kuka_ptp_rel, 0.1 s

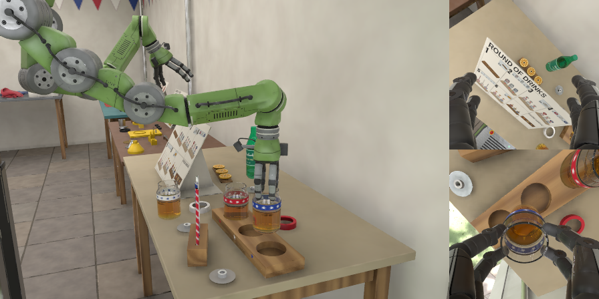R joints 12 43 7 48 139 120 68, 643 -321 167, 0 0 -100, 52 85 0, 48, tips 19 -31 146, 18 33 146, -18 32 146, -18 -32 146. L joints 24 -8 74 74 133 138 -119, 552 382 414, 51 13 -85, 63 -73 26, 126, tips 18 74 147, 18 -74 147, -18 -74 147, -18 74 147. Torso joints 837. Base. Camera 217 -1219 543, 31 92 -25, 94 -33 -1

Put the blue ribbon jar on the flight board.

R: PTP_REL {A1 1.58, A2 -0.04, A3 0.09, A4 0.05, A5 -0.16, A6 0.19, A7 0.31}
R: GRIP(33.4)
L: PTP_REL {A1 0.04, A2 0.09, A3 -0.08, A4 -0.06, A5 0.07, A6 -0.05, A7 0.02}
